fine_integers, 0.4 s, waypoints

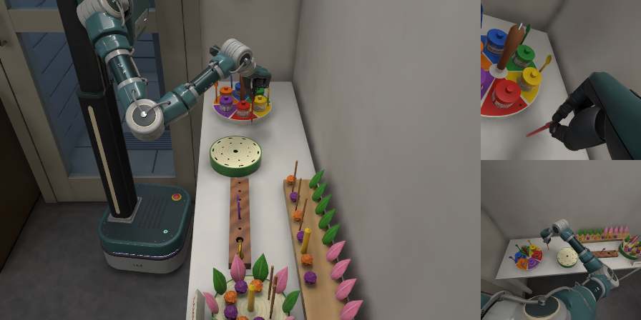R 496 -73 167, 3 5 -100, 52 85 6, 0, tips 15 36 124, 17 51 125, 7 45 63, -10 42 56, -22 42 51. Base. Camera 560 -1229 841, -7 76 -64, 99 10 2
49566,-7279,16686,8522,30056,955,0,1483,3639,12404,1660,5114,12544,651,4488,6268,-995,4196,5613,-2182,4207,5062,0,0,0

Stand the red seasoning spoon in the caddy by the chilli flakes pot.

49601,-186,14543,6086,30533,1136,0,1588,4793,12022,1824,3968,12098,653,4492,6262,-1045,4136,5676,-2145,4209,5046,2,-2,0
